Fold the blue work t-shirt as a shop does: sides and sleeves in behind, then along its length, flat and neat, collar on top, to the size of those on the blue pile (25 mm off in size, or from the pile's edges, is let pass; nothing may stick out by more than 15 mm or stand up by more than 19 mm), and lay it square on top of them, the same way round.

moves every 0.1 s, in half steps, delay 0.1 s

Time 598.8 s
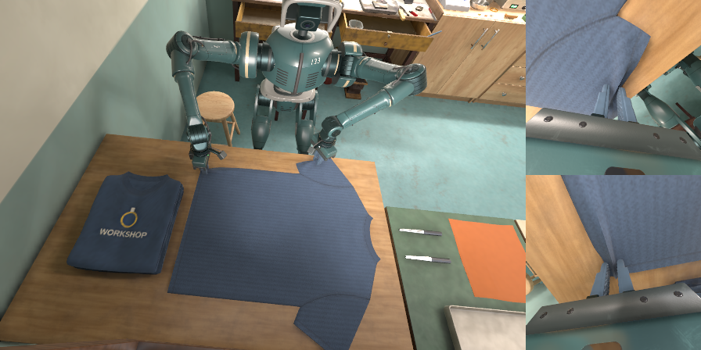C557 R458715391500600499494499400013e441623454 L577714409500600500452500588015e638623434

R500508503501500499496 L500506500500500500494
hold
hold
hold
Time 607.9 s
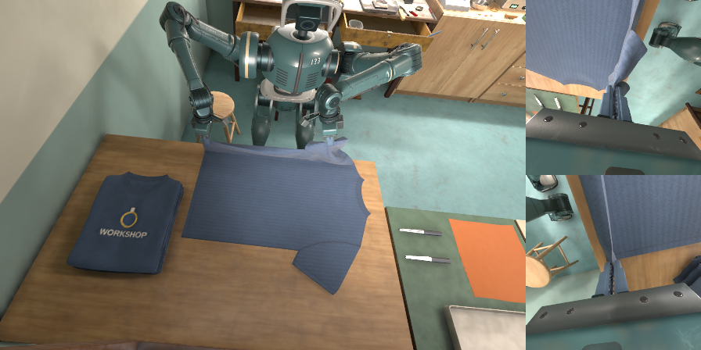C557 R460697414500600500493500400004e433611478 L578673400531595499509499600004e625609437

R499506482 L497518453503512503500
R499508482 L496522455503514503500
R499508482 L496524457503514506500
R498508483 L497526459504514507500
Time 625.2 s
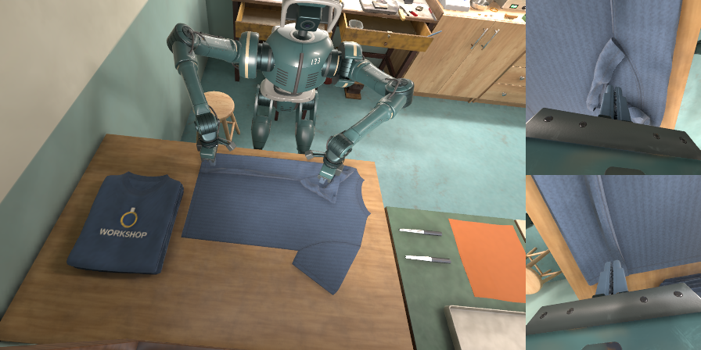C557 R467702392500600500493500400003e443617457 L576703378500600500541500591002e630633427

L500518508501498501500
L500522506
L498522504
L498520504
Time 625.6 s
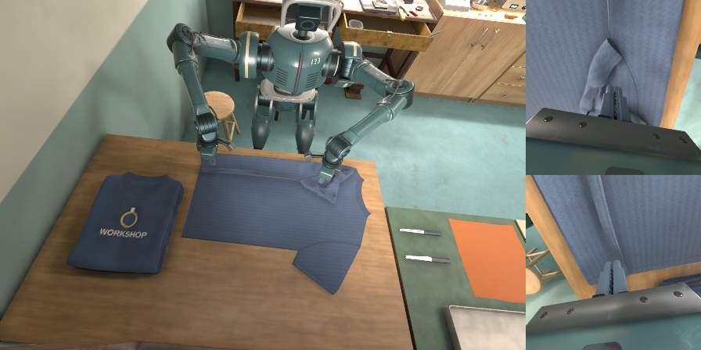C557 R467702392500600500493500400003e443617457 L576707379500600500538500592002e631634427

L497518503
L497516503
L499510501
L497504497
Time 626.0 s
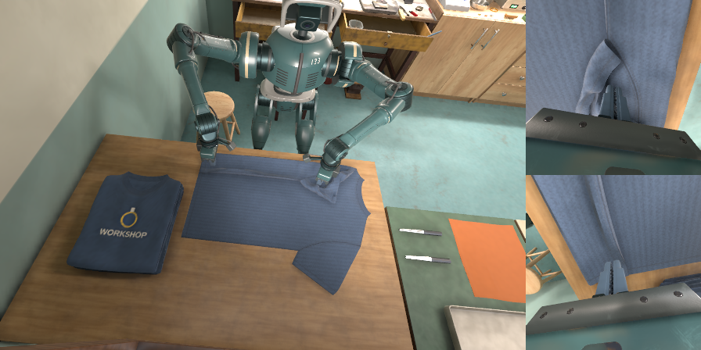C557 R467702392500600500493500400003e443617457 L576711380500600500538500592002e631636426

L496500493
L495500489
L495500483
L495500480
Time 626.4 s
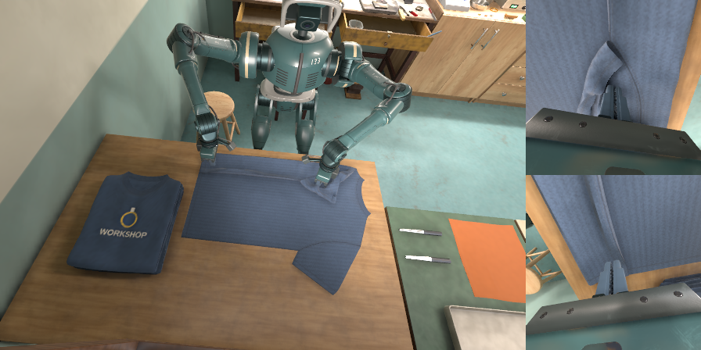C557 R467702392500600500493500400003e443617457 L575712379500600500538500592002e630637426

L492500480
L492500480
L492500480
L489500477
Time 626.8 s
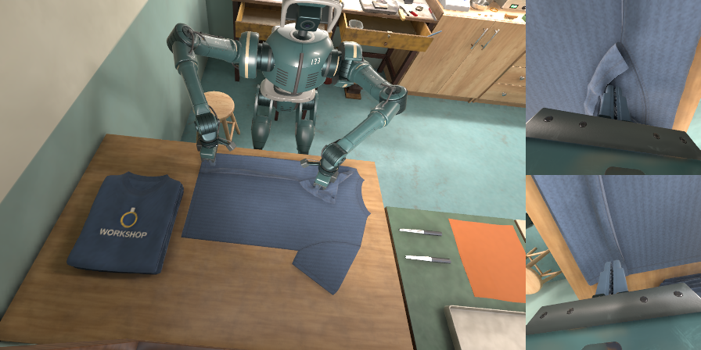C557 R467702392500600500493500400003e443617457 L574712375500600500538500592002e626638424

L491500476
L491502476
L490500474
L488500476
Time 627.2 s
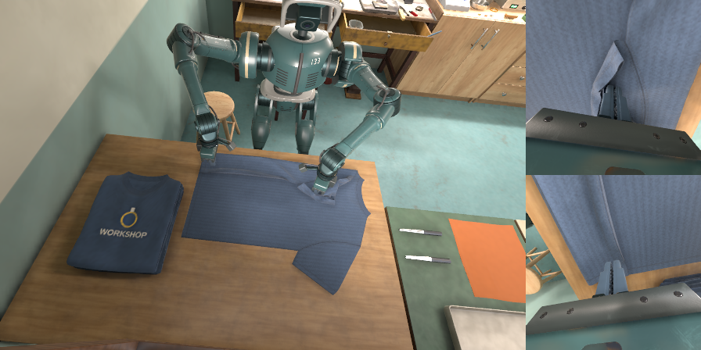C557 R467702392500600500494500400003e443617457 L572712370500600500538500592002e621641423

L492500480
L495502483
L496500484
L498496486
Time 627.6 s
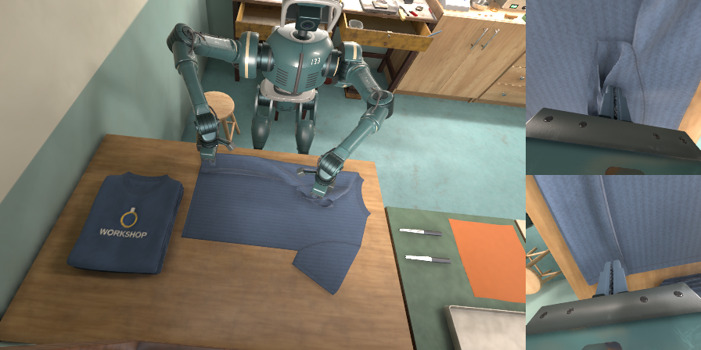C557 R467702392500600500494500400003e443617457 L570712365500600500538500592002e616643422

L500490489
L502484490
L502476490
L503468492
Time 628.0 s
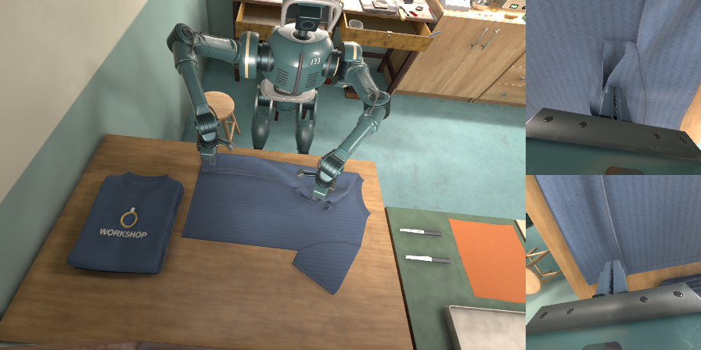C557 R467702392500600500494500400003e443617457 L570710362500600500538500592002e613643422

L504464493
L507462496
L507464499
L506476497
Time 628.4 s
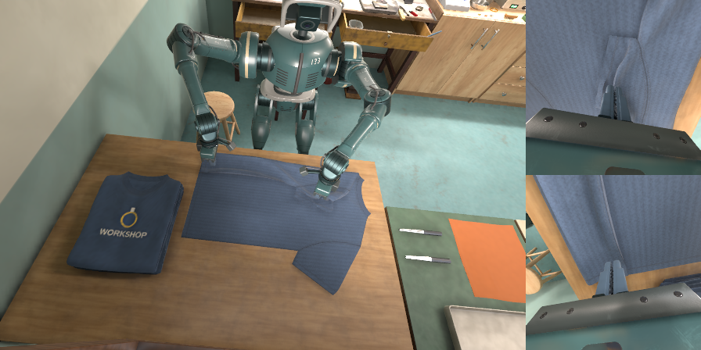C557 R467702392500600500494500400003e443617457 L570704361500600500538500592002e613640422

hold
hold
hold
L518502522500496500500
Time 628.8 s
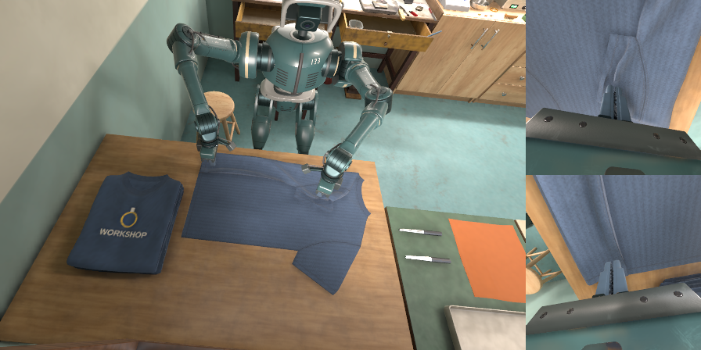C557 R467702392500600500493500400003e443617457 L571699360500600500538500592002e613639422

L535504541500490500500e565472516
L544502547500488500500e569468521
L538504547500488500500e563480520
L535506544500488500500
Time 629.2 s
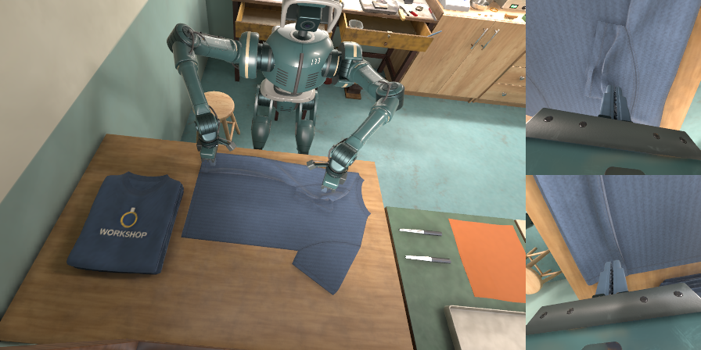C557 R467702392500600500494500400003e443618457 L577700367500600500533500594002e624634425

L534508539500488500500
L530508535501488499500
L527508532501488499500
L523508528500488500500
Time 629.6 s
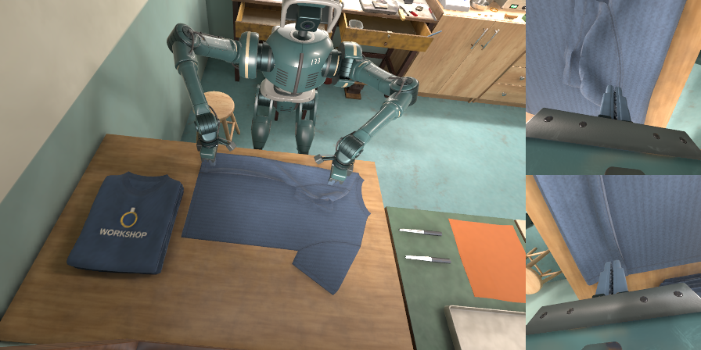C557 R467702392500600500493500400003e443618457 L585702376500600500524500597002e635632429

L519510523500488500500
L514510517500490500500
L509510513500490500500
L507514510500490500500
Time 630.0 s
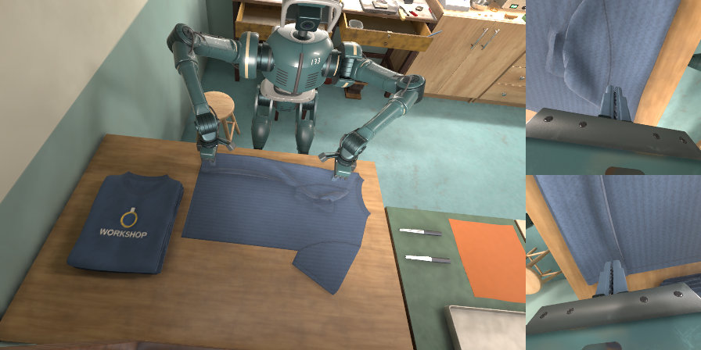C557 R467702392500600500493500400003e443618457 L589704381500600500516500599002e641632432

L504516507500492500500
L503520506500494500500
L503522503500496500500
L503522503500496500500
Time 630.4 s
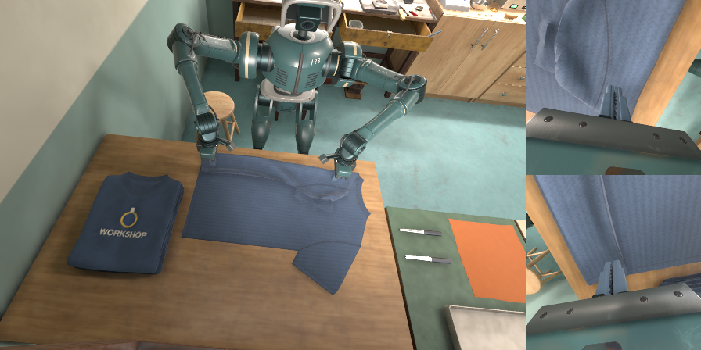C557 R467702392500600500493500400003e443618457 L590707383500600499509501600002e642633432

L501520504500494500500
L501516504500494500500
L501510504500494500500
L503504509
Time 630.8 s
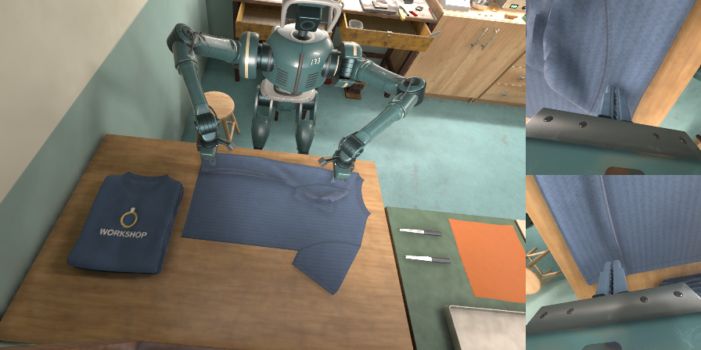C557 R467702392500600500494500400003e443618457 L590711384500600499506501600002e643634432

L504500510
L505500514
L505500517
L505500520
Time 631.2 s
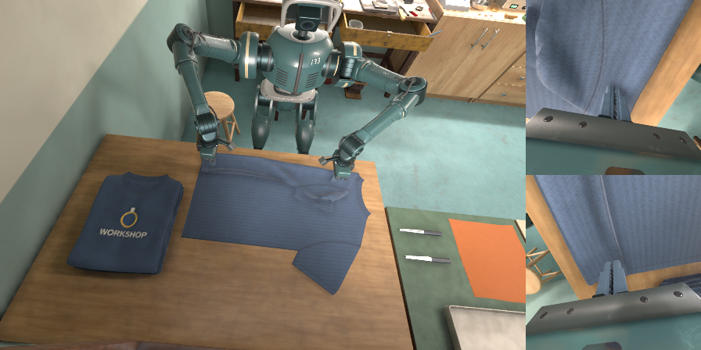C557 R467702392500600500494500400003e443618457 L591712386500600499504501600002e644634433

L506500521
L508500523
L506500524e512492510
L506500524e510490510
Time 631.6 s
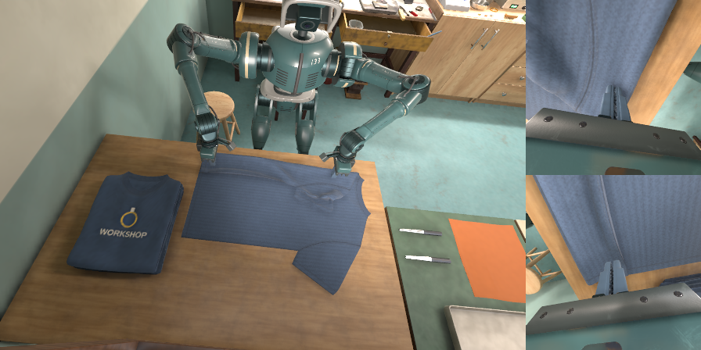C557 R467702392500600500494500400003e443618457 L592712391500600499504501600002e648633435

L506500521
L506500519
L504500516
L504500513
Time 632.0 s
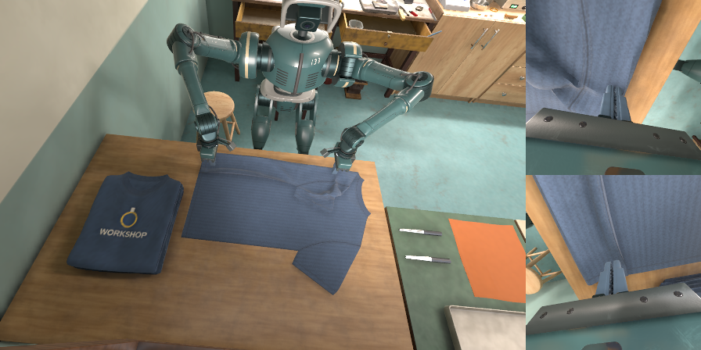C557 R467702392500600500494500400003e443618457 L594712395500600499504501600002e650632438

L503500509
L501494504
L500488503
L499482501
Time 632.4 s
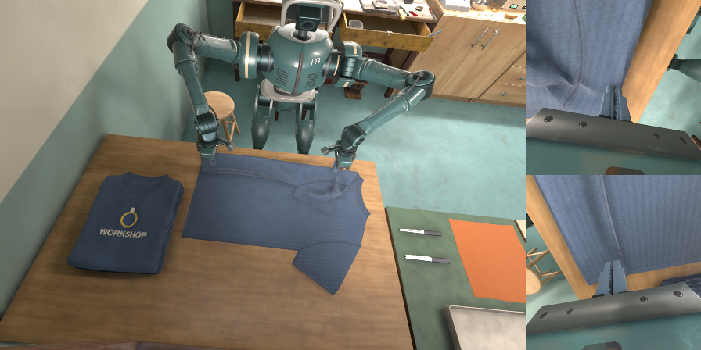C557 R467702392500600500493500400003e443618457 L594712397500600499504501600002e652632439

L499478501
L499476499500498500500
L497478497500496500500
L496476496501496499500
